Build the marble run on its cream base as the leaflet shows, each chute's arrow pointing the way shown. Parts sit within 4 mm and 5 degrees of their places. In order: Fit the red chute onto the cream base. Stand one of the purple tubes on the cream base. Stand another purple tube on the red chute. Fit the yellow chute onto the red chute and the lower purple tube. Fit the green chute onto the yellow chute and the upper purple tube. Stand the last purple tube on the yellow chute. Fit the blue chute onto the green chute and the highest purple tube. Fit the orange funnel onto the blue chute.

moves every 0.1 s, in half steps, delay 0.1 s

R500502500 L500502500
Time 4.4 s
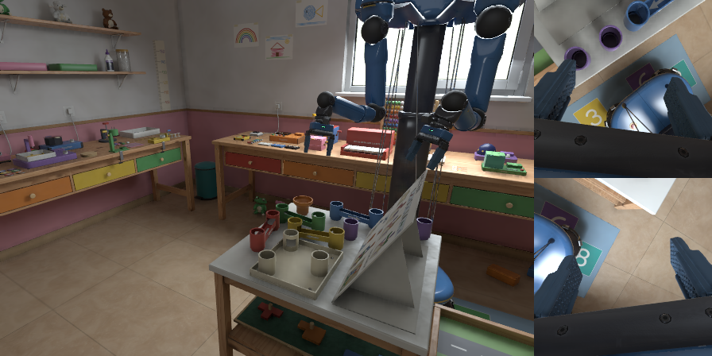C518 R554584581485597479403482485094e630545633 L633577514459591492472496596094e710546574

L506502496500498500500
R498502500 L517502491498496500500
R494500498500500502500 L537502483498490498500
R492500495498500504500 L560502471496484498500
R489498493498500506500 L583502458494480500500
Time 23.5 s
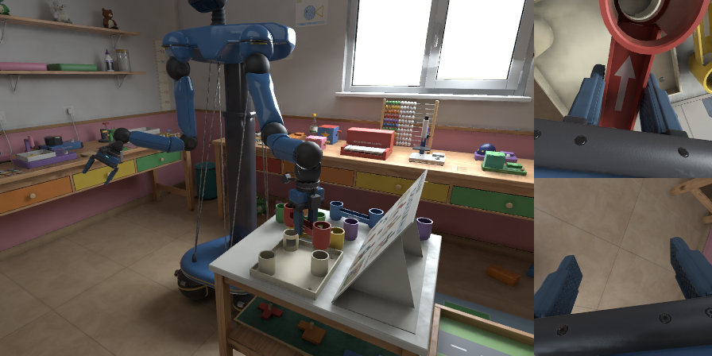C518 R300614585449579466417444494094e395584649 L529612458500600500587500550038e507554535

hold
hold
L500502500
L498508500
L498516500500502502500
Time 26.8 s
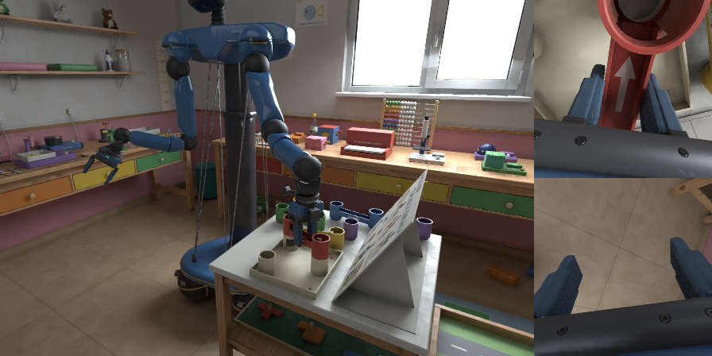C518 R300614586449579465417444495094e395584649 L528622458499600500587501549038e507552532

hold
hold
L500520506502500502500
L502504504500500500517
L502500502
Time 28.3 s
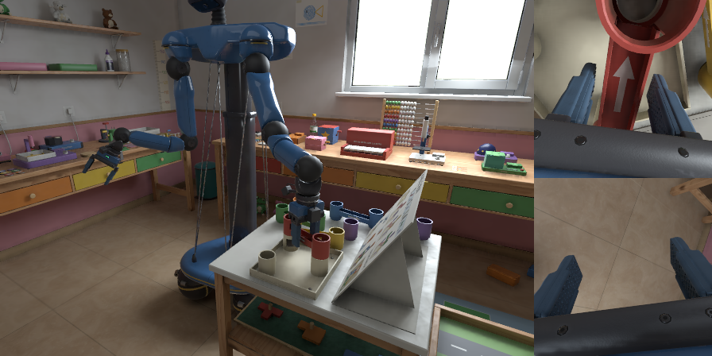C518 R300614586449579466417444494094e395584650 L529620458499600501587501550055e507554535

L509440509494478500500
L519432516490464501500
L530432524486450501500
L546448532484438501500
L559468539484430501500
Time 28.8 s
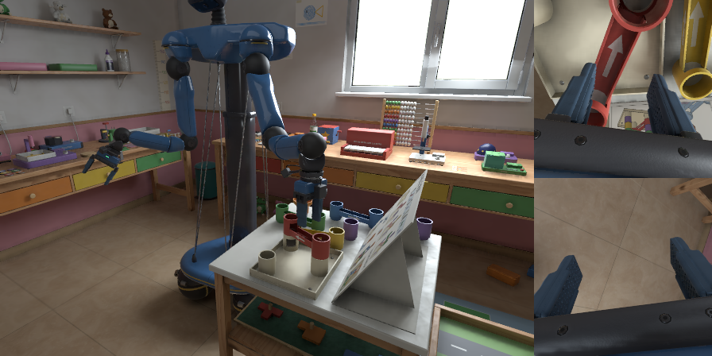C518 R300614586449579466417444494094e395584650 L533605461500600492570506571055e508560541

L567486543484430501500
L571496544482430503503
L573500544480430504500
L573500544479432506506
L571500544479432508500
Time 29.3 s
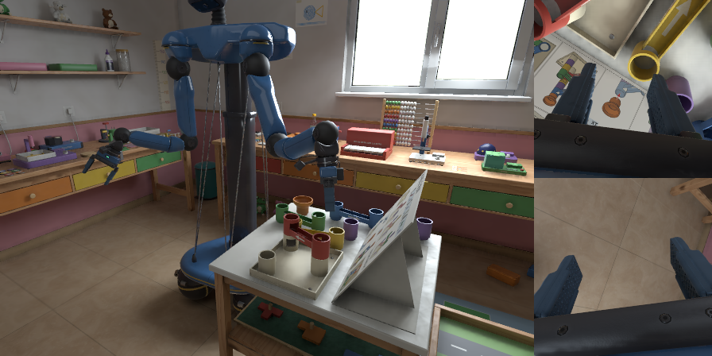C518 R300614586449579466417444494094e395584650 L553601475509597476504524597060e512570557

L571502544477432510503
L571502544475434512500
L571502544475436514503
L571504544475436516500
L573504544473436518500
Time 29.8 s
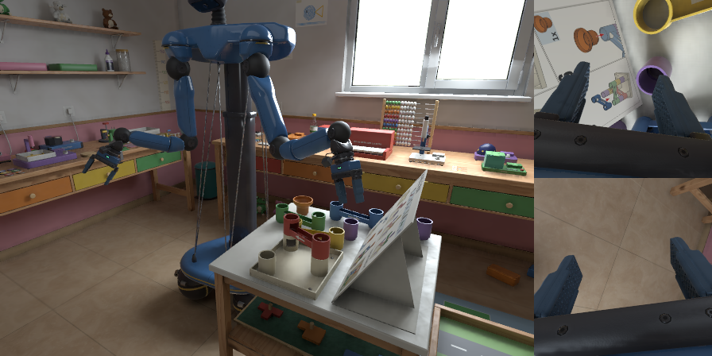C518 R300614586449579466417444494094e395584650 L573601487518591462443541571067e515574568

L573504544472438520500
L573506544470438520500
L571508542468440522500
L573508542468442524500
L573510540468442526500
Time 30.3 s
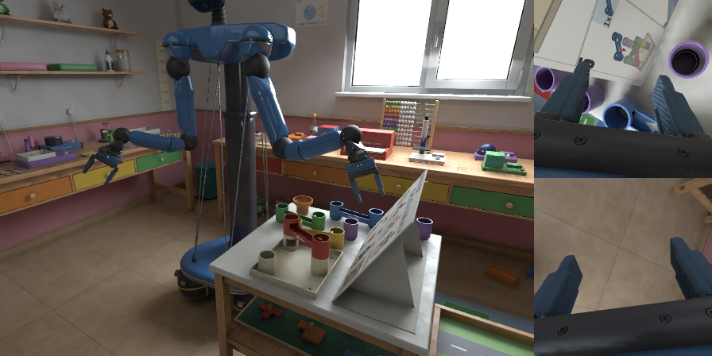C518 R300614586449579466417444494094e395584650 L593603499526583450408537513067e518576577

L573514536466444527500
L572522528466446527500
L569530517468452526500
L556538504474464520500
L541544495481474515500
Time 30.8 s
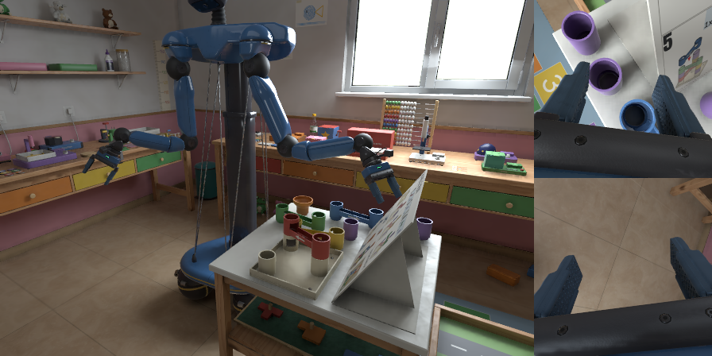C518 R300614586449579466417444494094e395584650 L613609507534573440410508458067e524574580

L523536492489486507500
L509524493
L500512496500498500500
hold
hold
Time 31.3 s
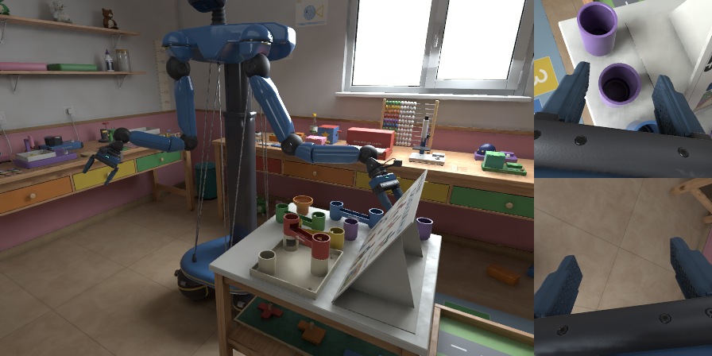C518 R300614586449579466417444494094e395584650 L617616505536571439414500449067e526573579

hold
L497492508
L495488512502502500500
L498500506
L504518494
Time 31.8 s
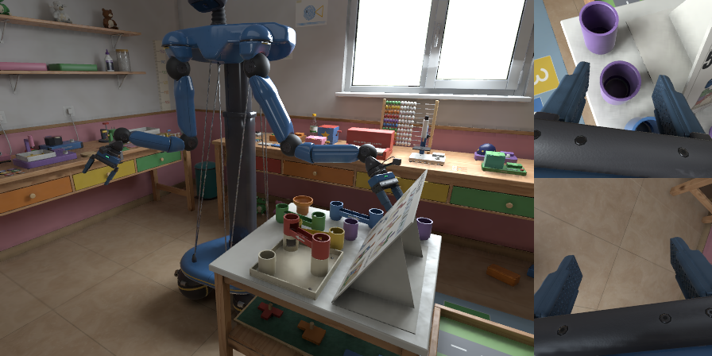C518 R301614586449579466417444494094e395584650 L617615507536571439414500449067e525574580

L509540485
L512552479500500500460
L509542483500500498460
L505526490498500500460
L502512498
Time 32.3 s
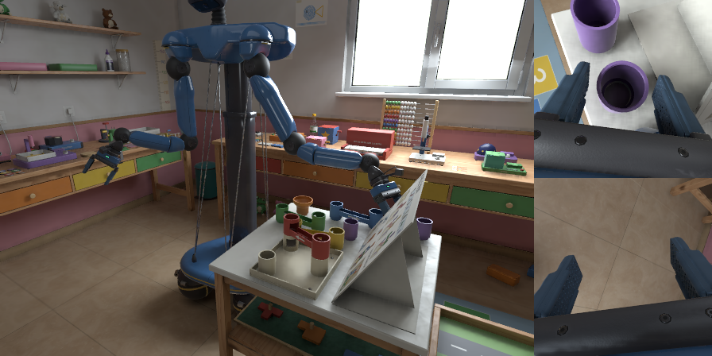C518 R301614586449579466417444494094e395584650 L619626503536571439413500450063e529571577

L500502502500500500460
L498500500502500500490
L500500500500500500490
L500500500500500500490
hold
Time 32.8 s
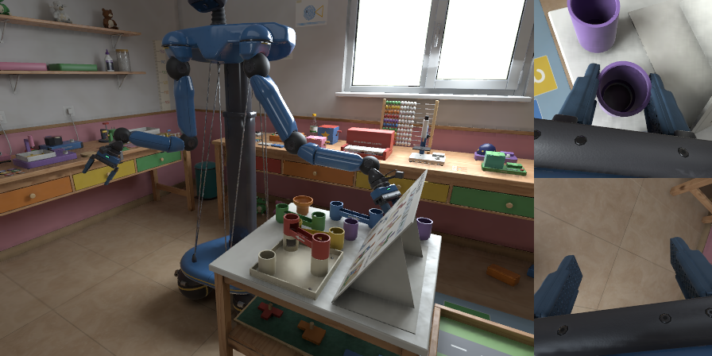C518 R300614586449579466417444494094e395584650 L619626503536571439414500450048e530571577

hold
hold
hold
L500488502
L500472504
L499448512502502498500
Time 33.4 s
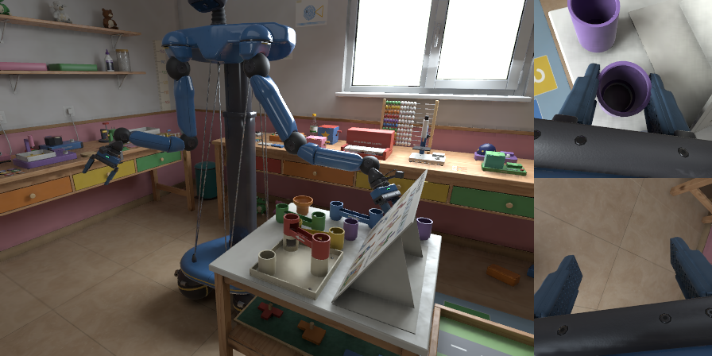C518 R301614586449579466417444494094e395584650 L619625503535571439414500450048e529571577

L494430520504504498500
L480420523504504498500
L460420519506508498500
L431430505506512498500
L407446485504514500500
